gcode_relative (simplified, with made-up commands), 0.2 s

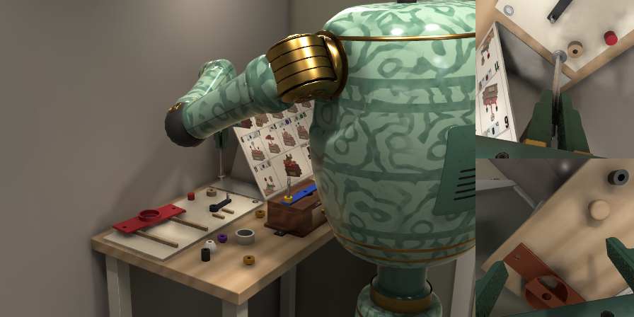R 446 -332 112, 1 -1 -100, 14 99 0, 106. L 580 95 163, 29 -21 -93, 61 79 1, 7. Base. Camera -888 939 697, 81 -49 -32, -52 -85 0

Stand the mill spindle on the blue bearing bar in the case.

T2 G91 G1 X-40.9 Y-22.6 Z13.7 A0.2 B-0.1 C3.6 S0.0
